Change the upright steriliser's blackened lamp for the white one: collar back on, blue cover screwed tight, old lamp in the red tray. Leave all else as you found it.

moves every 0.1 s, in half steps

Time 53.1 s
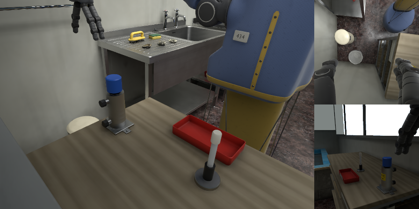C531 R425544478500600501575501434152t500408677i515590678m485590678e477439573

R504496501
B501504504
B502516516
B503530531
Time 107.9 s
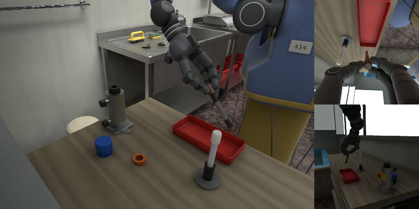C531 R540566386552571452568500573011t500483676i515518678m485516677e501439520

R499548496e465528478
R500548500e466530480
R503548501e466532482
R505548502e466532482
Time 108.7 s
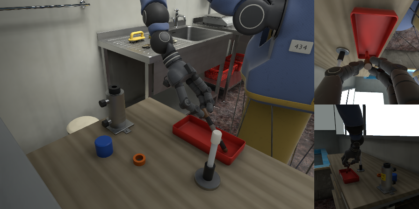C531 R540588387552571452568500573011t500483676i515518677m485515677e487452512

R483540519
R481540519
R483542519
R487544517
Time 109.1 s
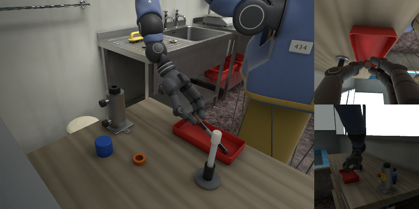C531 R535598391552571452568500573011t500482676i515518678m485515677e484458512

R489544512
R492534509
R498524507
R499512504m500496500
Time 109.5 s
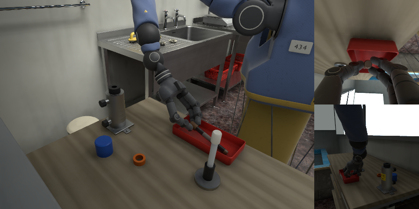C531 R534605393552571452568499573012t500482676i515519678m485516677e480464512

hold
hold
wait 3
R502498499
hold
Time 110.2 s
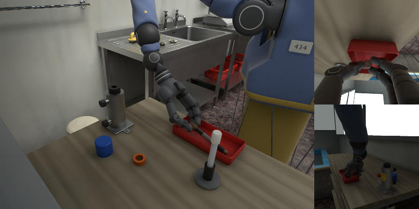C531 R533605393552571452568500573013t500482676i515519678m485516677e480464512

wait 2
Rt500503499i500497499m500498500
R502498499501498502500t500500499i500501500m500499500
Rt500499500i500502500m500502500
R503494501500496500500t500498500i500503500m500503500e500494494
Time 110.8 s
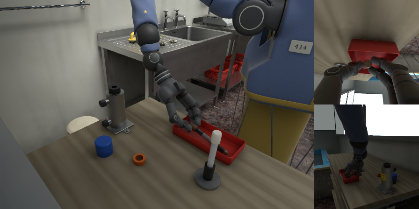C531 R533605393552571453568500574015t500480676i515521679m485516678e480464511

R503476501t500497500i500503500m500504500
R503454497501500502500t500492500i500507499m500509500
R508428480505500509500t500487500i500511499m500515500
R512412460512498515500t500489500e534428476
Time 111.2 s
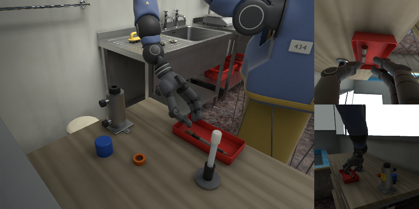C531 R533596391551573454567500574032t500472676i515528678m485526678e484456511

R512418443517498519500i500506500e528424440
R510434431520498523500t500497500e524420409
R511442427520498523500e531412388
R513444426521498524500e536418382
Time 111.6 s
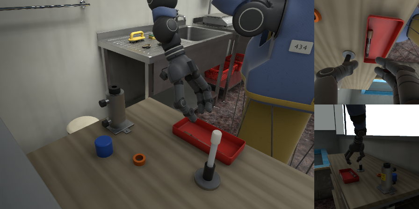C531 R535581377538586467566500575045t500465676i515533678m485533678e491437492

R514444425521498524500e524448392
R516444423522498526500e512472394
R513442420522498526500e512478388
R514444413522498528500e522476368
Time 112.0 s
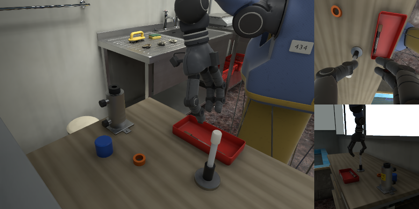C531 R537570360521596483565499576045t500465676i515533678m485533678e496426467

R518446405524498532500e537474343
R519462413523498530500e539484349
R515488440515498520500e520506387
R509506470508498512500e496522432
